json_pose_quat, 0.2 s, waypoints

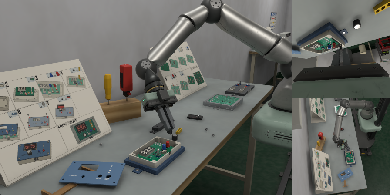R 334 436 75, -62 30 -73, -44 -90 0, 8. Base. Camera -91 1180 422, 55 -79 -28, -82 -57 0
{"arm": {"position": [0.334, 0.436, 0.075], "rotation": [0.081, -0.906, 0.210, 0.359], "gripper": 0.008}, "base": [0.000, 0.000, 0.000]}

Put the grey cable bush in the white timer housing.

{"arm": {"position": [0.318, 0.453, 0.075], "rotation": [0.135, -0.866, 0.341, 0.339], "gripper": 0.000}}
